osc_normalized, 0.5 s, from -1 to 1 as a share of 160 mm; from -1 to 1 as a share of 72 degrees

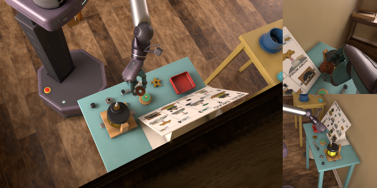R 573 -75 1006, 55 -15 -82, -24 -97 1, 22, tips 15 21 124, 15 72 125, 6 45 63, -10 43 56, -22 42 50. Base. Camera 686 -430 1891, -10 36 -93, 83 55 12

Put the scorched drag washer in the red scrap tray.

[0.329, 0.607, -0.270, 0.011, 0.071, 0.085, 0.85, 0.000, 0.000, 0.000, 0.000, 0.000, 0.000, 0.000, 0.000, 0.000, 0.000, 0.000, 0.000, 0.000, 0.000, 0.000, 0.000, 0.000, 0.000]
